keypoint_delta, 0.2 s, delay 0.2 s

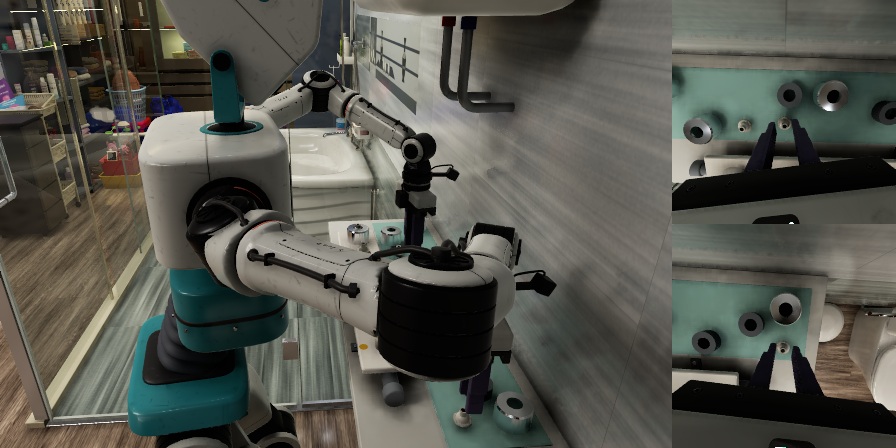R 205 556 580, 0 100 1, -1 1 -100, 29. L 183 556 1068, 0 100 0, 24 0 -97, 30. Base. Camera 614, 0 41 91, 100 1 0

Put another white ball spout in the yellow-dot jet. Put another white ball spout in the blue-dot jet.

R499512501 L499511500 B500500500
